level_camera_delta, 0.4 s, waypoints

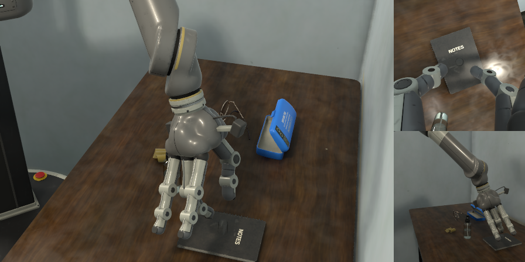R 41 635 714, 28 92 -28, -62 -5 -79, 41, tips 0 -34 176, 30 122 159, 0 30 178, -30 122 159. Camera 1444, 0 56 83, 100 -1 0

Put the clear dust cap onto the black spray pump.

R506530492500500500484t500508500i500503497m500491500r500503497
